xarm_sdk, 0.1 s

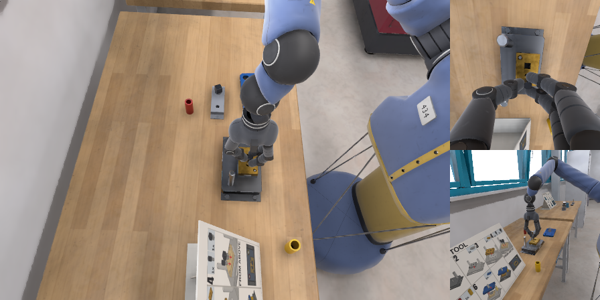R 603 -19 111, -2 1 -100, -99 14 3, 1, tips 0 -12 176, 15 11 178, -15 11 178. Base. Camera 728 304 801, -8 -45 -89, -99 11 4
arm.set_servo_cartesian([603.1, -18.6, 111.4, 178.6, 0.4, -97.9])
arm.set_gripper_position(3)
arm.move_thumb(0.0, -12.0, 176.3)
arm.move_index(15.2, 11.2, 178.1)
arm.move_middle(-15.2, 10.9, 178.2)
base.move(0.0, 0.0, 0.0)

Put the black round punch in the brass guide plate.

arm.set_servo_cartesian([603.8, -19.7, 106.3, 177.4, 0.3, -98.0])
arm.set_gripper_position(0)
arm.move_thumb(0.0, -4.4, 173.3)
arm.move_index(15.2, 6.2, 175.7)
arm.move_middle(-15.2, 5.0, 176.0)
base.move(0.0, -0.1, 0.0)
